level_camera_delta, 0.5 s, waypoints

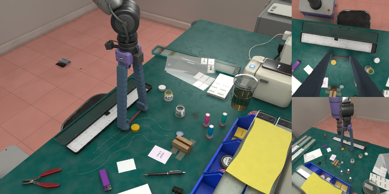R -72 740 748, -1 100 0, 57 1 82, 101. Camera 767, -2 65 76, 100 3 0

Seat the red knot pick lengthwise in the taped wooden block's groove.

R497509498500500500500
